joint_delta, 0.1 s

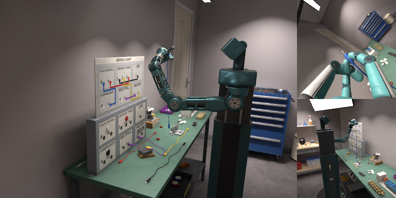R joints 86 76 79 -114 -58 -154, -122 -466 1460, -100 9 -2, 2 6 -100, 20, tips 0 30 107, 12 7 152, -10 6 148. Torso joints 588. Base. Camera 1464 16 1504, -91 -36 -21, -37 93 3

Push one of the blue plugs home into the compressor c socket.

R477486540452483457485t500500500i491496495m511497494 B500500500
